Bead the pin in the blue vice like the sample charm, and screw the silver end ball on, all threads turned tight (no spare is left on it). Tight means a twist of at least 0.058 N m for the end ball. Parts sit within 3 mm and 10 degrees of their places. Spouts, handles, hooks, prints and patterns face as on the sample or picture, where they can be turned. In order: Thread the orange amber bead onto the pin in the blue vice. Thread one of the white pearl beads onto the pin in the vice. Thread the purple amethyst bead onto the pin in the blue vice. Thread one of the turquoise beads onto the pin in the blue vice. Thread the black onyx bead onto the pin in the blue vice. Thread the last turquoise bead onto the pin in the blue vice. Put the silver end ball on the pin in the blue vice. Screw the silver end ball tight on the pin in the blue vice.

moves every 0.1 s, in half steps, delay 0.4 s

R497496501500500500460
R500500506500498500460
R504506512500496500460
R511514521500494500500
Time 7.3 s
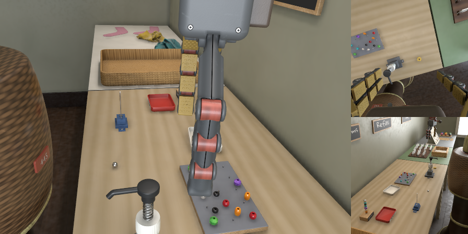C528 R509540310500600500495500400132e440399346

R517520530500492500460
R523528543500492500460
R529538554501492498460
R534546564501490498460
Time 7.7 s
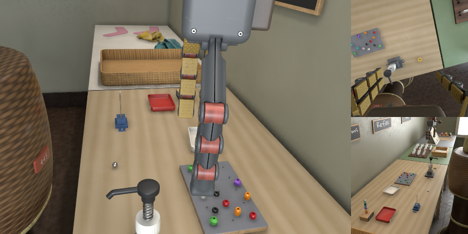C528 R510542312499600500498500400122e442400346

R539552572501490498460
R542554576501490498460
R543558578501490498460
R543558578501490498460
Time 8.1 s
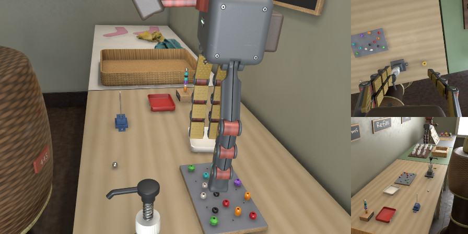C528 R517551323499600500504500400086e450404348

R544558576501492498468
R544556576501492498500
R543558578501490498500
R543558578501490498500
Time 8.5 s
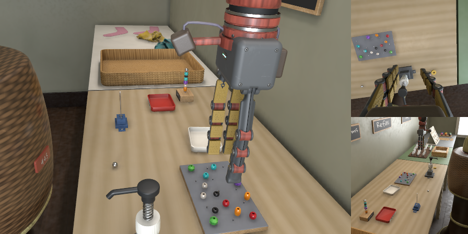C528 R528565341499600500512500401045e462412354

R544558576501490498500
R545558574501490498500
R545558574501490498500
R542562571503490499500
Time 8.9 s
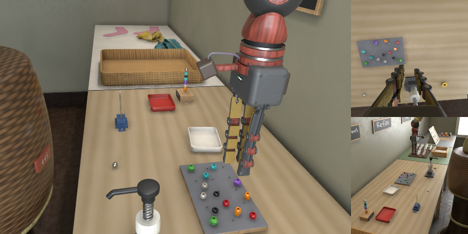C528 R536576355499600499518500402026e473422362

R539566566503492497500
R531570554501492496500
R522570538501490498500
R514564525501490498500
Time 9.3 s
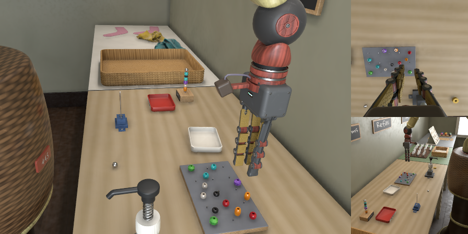C528 R547592373499600499526500403026e484435371

R508556512501490498500
R503540503501492498500
R498528499501494498500
R498514499501496498500
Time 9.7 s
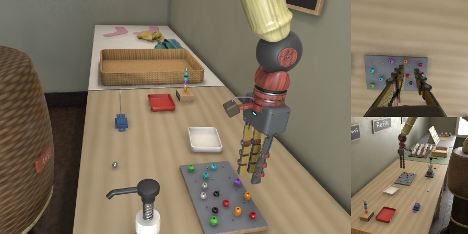C528 R552606381499600499532499405026e492448376

hold
hold
hold
hold
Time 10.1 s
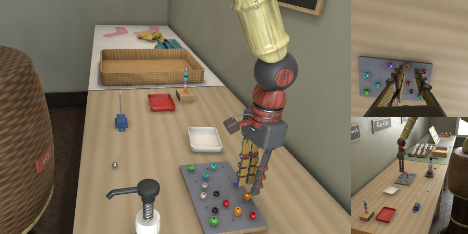C528 R552612382500600499536499407026e494454377

R497496497
R497494497
R497492497
R497494497
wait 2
R499502504
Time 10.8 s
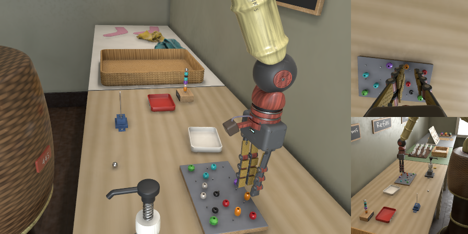C528 R552612382500600499536499407026e494454377

R501506509
R502516511
R503522510
R500528506
R497528501
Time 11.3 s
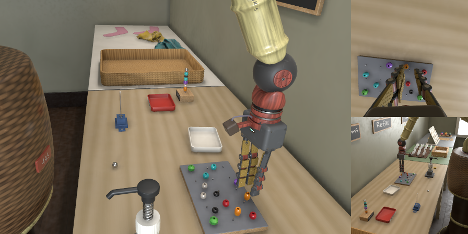C528 R552613382500600499536499407026e494455378

R496520499503500499500
R499510497
hold
hold
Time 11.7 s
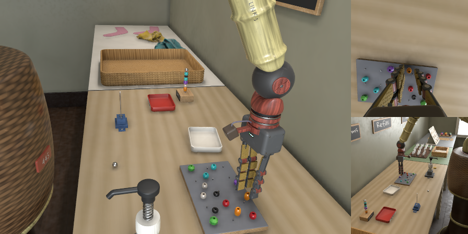C528 R553618384500600499536499407026e496460379

R498496499
R496498499500500500474
hold
hold
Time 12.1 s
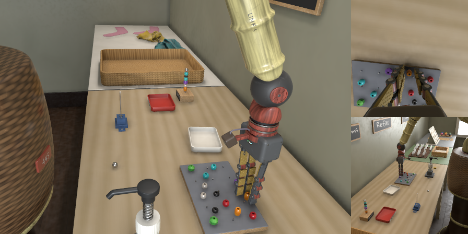C528 R553621384500600500536500407026e497462378

hold
hold
hold
hold
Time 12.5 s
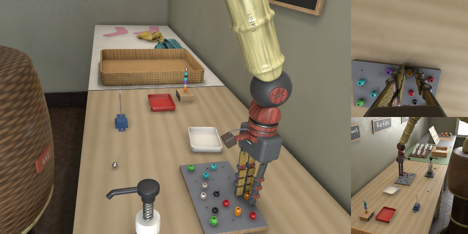C528 R553621384500600500536500407026e497462379

hold
hold
hold
hold
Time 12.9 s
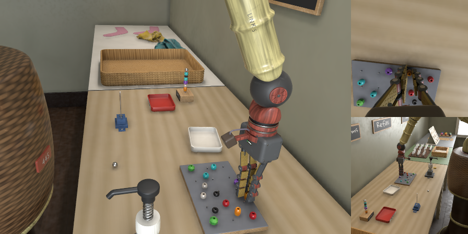C528 R553621384500600500536500407012e497462379

hold
R499486497
R498474499
R496458500500498500500
R490448505
R475442523500496500500
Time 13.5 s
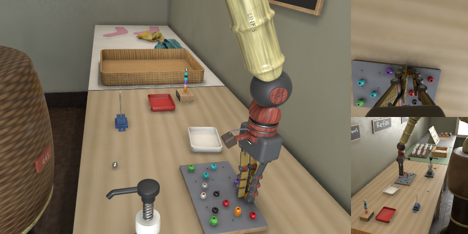C528 R553621384500600500536500407012e496461378

R455446541500496500500
R436458562500496500500
R428466573499496502500
R420474577499494502500
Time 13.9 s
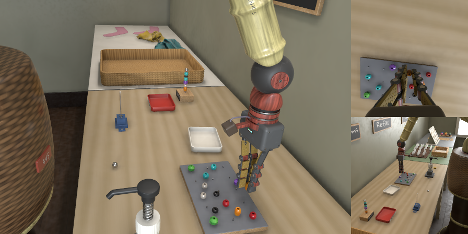C528 R549610387500600500538500408012e493453380

R422472578502494501500
R418474576502496501500
R420472577501496503500
R418472576501494503500
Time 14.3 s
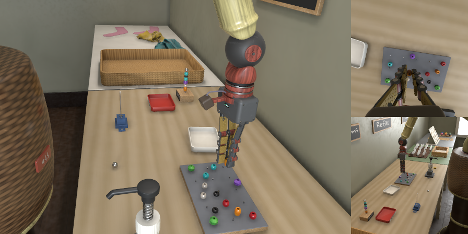C528 R536604401501600499541499409012e485442390

R420472577
R420472577502496501500
R419472579502494501500
R419472579
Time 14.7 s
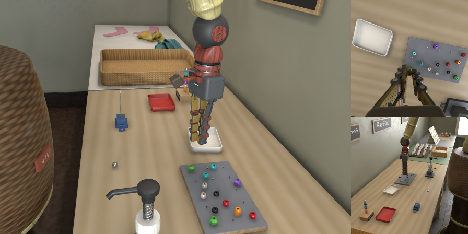C528 R517598420501600499545499411012e475435400

R420472577501496503500
R420472577501494503500
R420472577
R419472579502496501500
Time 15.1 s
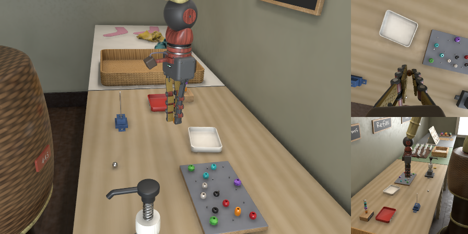C528 R501592437501600499547499412012e464428411

R419472579502494501500
R419474579
R422476578501496503500
R426482573501494503500
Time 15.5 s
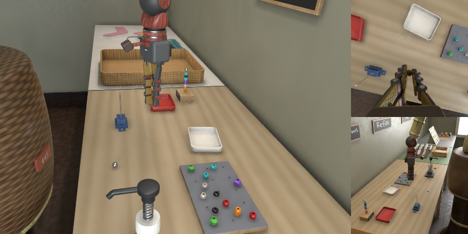C528 R486588451501600499550499414012e451424420

R435486565
R446490554504496501500
R455492545504494501500
R467494530
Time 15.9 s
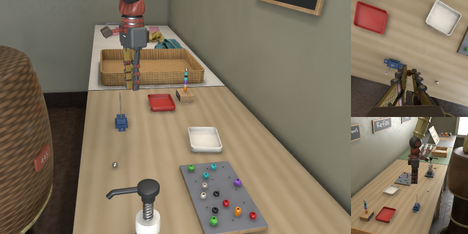C528 R470584467501600499554499416012e440421428

R478496519
R488500508500498500500
R495502502
R498502499
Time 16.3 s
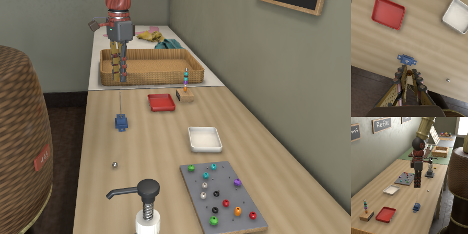C528 R460583478500600500556500417012e434421432

R499500497
hold
hold
hold
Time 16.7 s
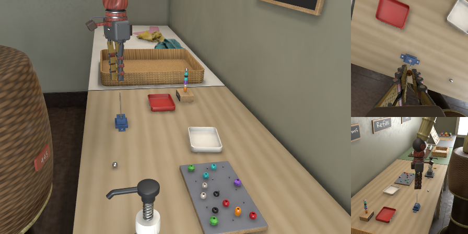C528 R459584479500600500557500418012e433422434

R500512496
R502526494
R502534494
R501530496
R498524495
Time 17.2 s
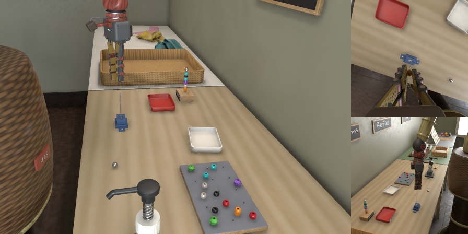C528 R459585478500600500557500418012e433423434

R497514497
R497510497
R499510497
R499514497
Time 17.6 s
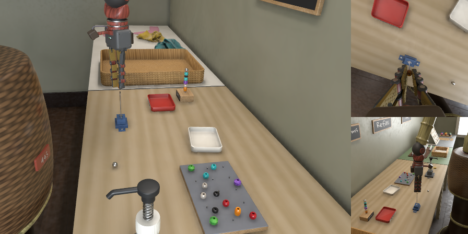C528 R460592478500600500557500418012e436428437

R498520499
R498532499
R498540499
R497546497
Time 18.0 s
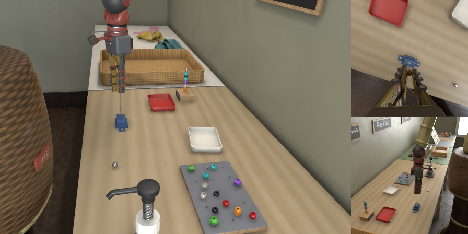C528 R460594478500600500557500418012e437430439

R497548497
R497548497502500501500
R499544497
R499534497
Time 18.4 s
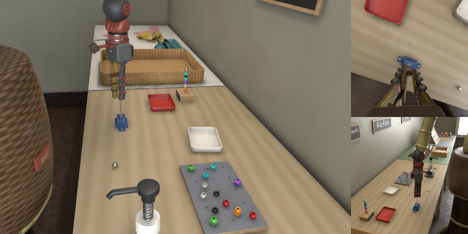C528 R460602478500600500557500418012e439437443

R498524499501500498510
R497510497501500498509
R497502497
hold
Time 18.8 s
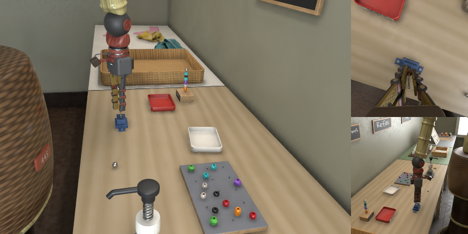C528 R460613478500600500557500418012e441445446

hold
hold
hold
hold
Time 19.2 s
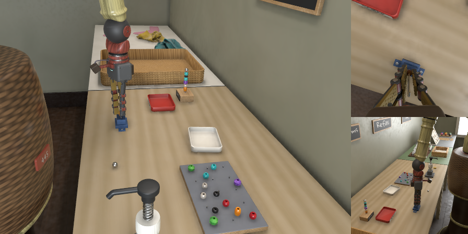C528 R460616477500600500557500418016e442447447

R498482499
R498466499
R498446499
R497430497
R499410497
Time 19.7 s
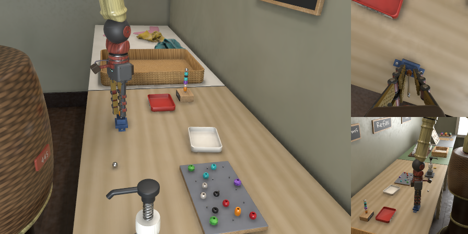C528 R460615477500600500557500418021e441446447

R503400493499498502500
R519412471499494502500
R540438444497494501500
R558474424498494499500
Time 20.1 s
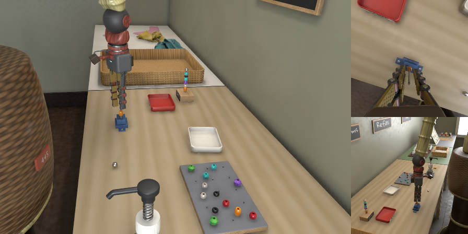C528 R460601478501600501557500418021e438435441

R568502414500494500500
R568518410500494500500
R567520412498494499500
R566522409498494499500
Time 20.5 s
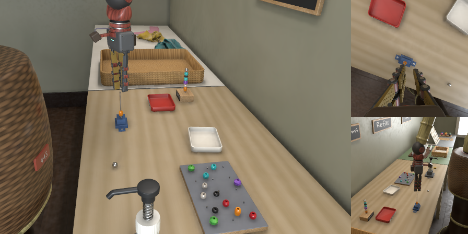C528 R465588470500600500560500420021e440424430

R566524409499494497500
R568524410499494497500
R570522411499492497500
R570522411498494499500
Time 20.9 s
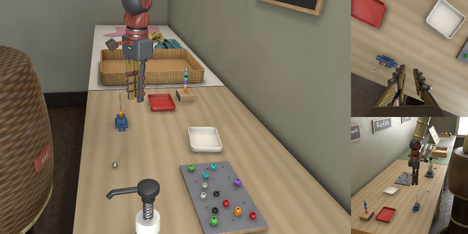C528 R480592452499600501564501423021e452426421

R568524410498494499500
R568524410499494497500
R566524409499494497500
R568522410499494497500
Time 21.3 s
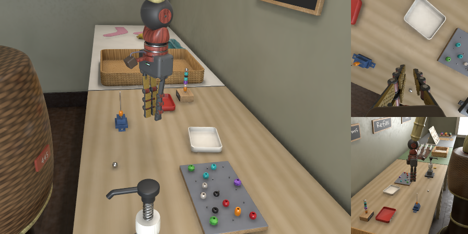C528 R497598431499600501568501426021e464431410

R567524412499494497500
R566526416499492497500
R559528422498492499500
R547532436496494499500
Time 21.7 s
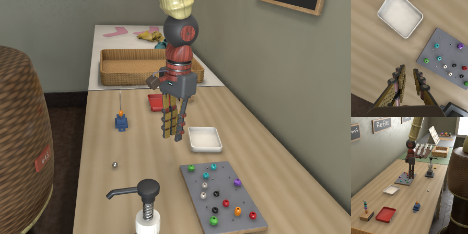C528 R510603415499600501570501429021e475436398

R534534455497494497500
R518532475499494497500
R507524488
R500512494
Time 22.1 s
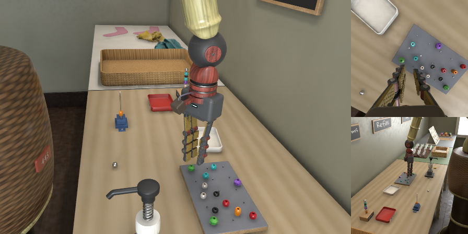C528 R523609398499600501574501433021e483444387

R499502497
hold
hold
R501504498
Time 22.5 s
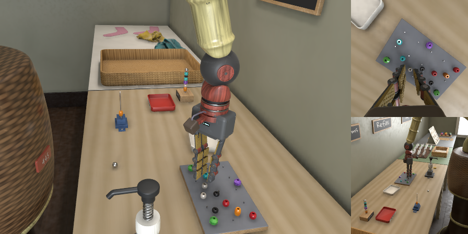C528 R527616393500600500576500435021e486449386

R501512498
R499518497
R498520499
R498518499
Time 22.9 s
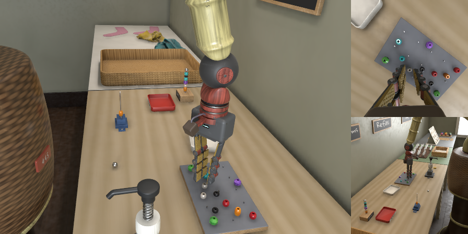C528 R527616393500600500576500435021e487449386

R498512499
hold
hold
R497496497500498500479
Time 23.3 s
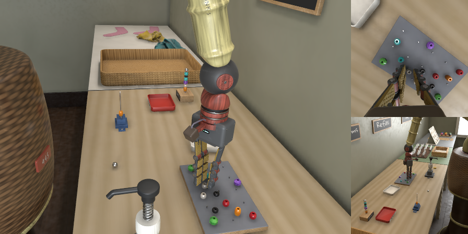C528 R527620393500600500576500435021e488453386

hold
R498498499500500500500
R498498499
hold
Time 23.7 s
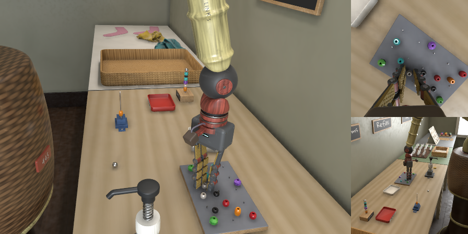C528 R527622393500600500576500435021e489454386

hold
hold
hold
hold
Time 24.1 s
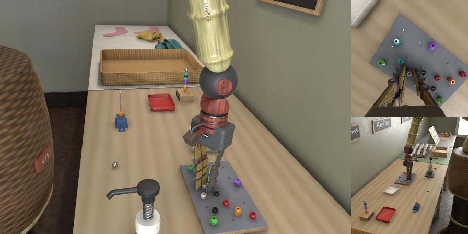C528 R527622393500600500576500436014e489454386

hold
R498486499
R498474499
R497458501500506500500
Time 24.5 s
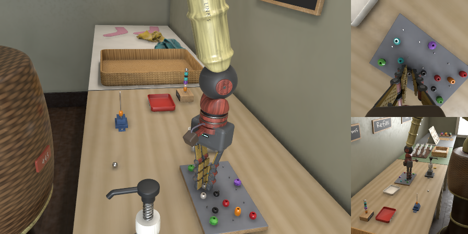C528 R527622393500600500576500436012e489454386

R492448505500512500500
R477442521500518500500
R461444543500522500500
R445454567500524500500
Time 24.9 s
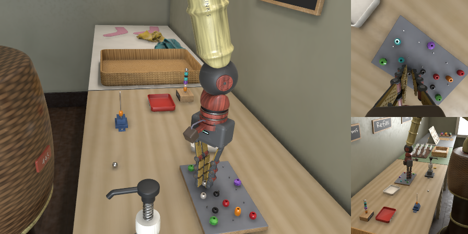C528 R527617394500600500575500434012e487450386

R436462581501524503500
R430468585501524503500
R428468584502524501500
R429468582502524501500
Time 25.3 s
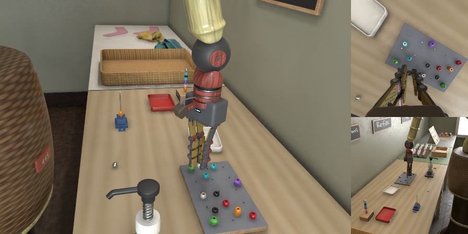C528 R520607402501600500565499424012e479440392

R429468582502524501500
R430468585501524503500
R430468585501524503500
R430466585504524501500
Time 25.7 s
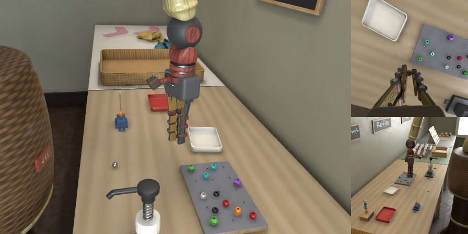C528 R505600421501600499550499413012e469433404

R430466585504524501500
R430466585502524501500
R430468585501524503500
R429470587501524503500
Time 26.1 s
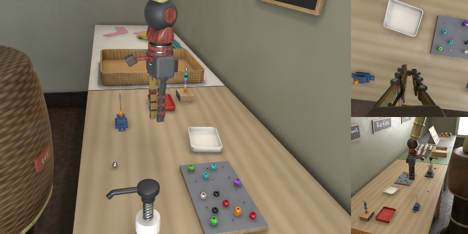C528 R491594439501600499534499406012e457427414

R430472585501524503500
R434478580502524501500
R441484572502524501500
R450490558501524503500
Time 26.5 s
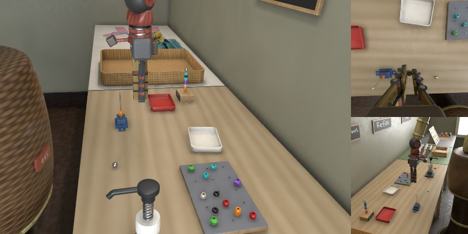C528 R476588457501600499517499401012e445423423

R459494547501524503500
R472496534504520501500
R481496523502516501500
R488498508
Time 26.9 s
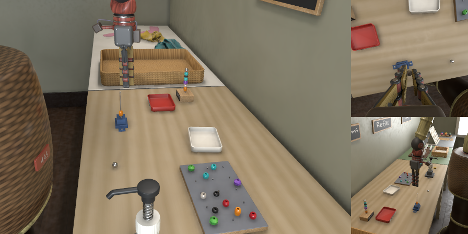C528 R463584473500600499497499400012e436422430

R496500500
R499502497
hold
hold
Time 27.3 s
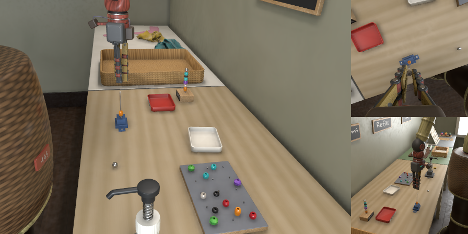C528 R460585478500600500488500401012e434423433

R498498499
hold
hold
R497510497
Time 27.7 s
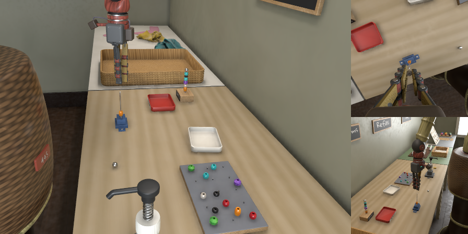C528 R460585478500600500488500401012e434424433

R496522494
R497530497
R498526499
R497522497
R497514497
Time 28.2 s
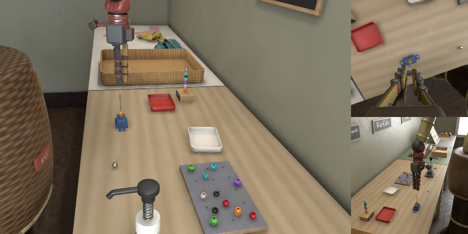C528 R460588477499600499488499401012e435426435

R499510497
R497510497
R497514497
R498516499
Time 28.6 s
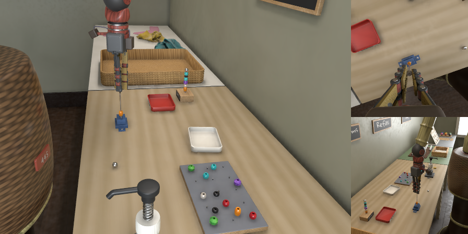C528 R460593478500600500488499401012e436429437

R498522499
R498528499
R497536497
R499538497
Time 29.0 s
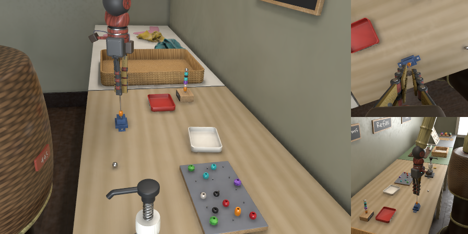C528 R460597477500600500488500401012e437432439

R497536497
R497532497
R497526497
R498518499503500499516
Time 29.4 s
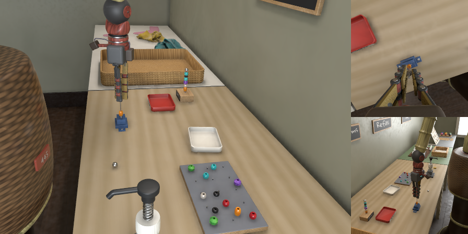C528 R460604478500600500488499401012e439438442

R498508499
hold
hold
hold
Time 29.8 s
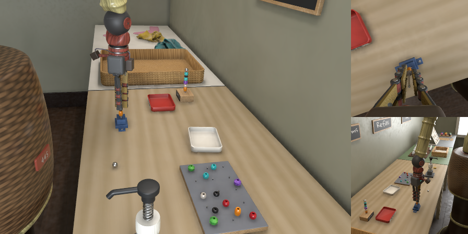C528 R460611477500600500488500401012e440443445

hold
hold
hold
hold
